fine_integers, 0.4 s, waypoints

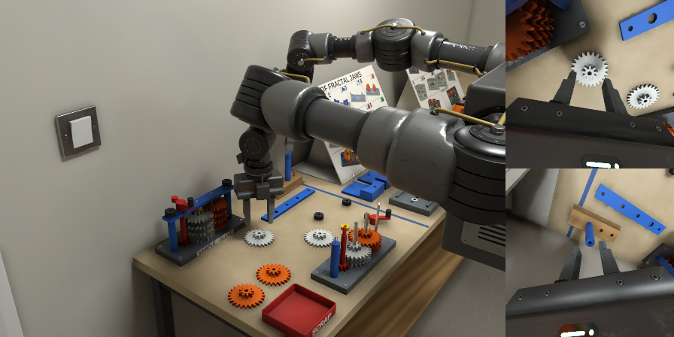R 714 -224 936, 9 7 -99, -64 77 0, 31. L 600 55 857, 0 0 -100, -60 -80 0, 45. Base. Camera -69 867 1487, 58 -69 -42, -77 -64 -2
71365,-22360,93605,-10349,28452,570,3121,60005,5528,85716,-29795,9917,-27,4518,0,0,0

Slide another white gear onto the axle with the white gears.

71355,-22372,93599,-10352,28454,570,3121,60019,5529,82349,-29800,9914,-37,4518,2,0,0
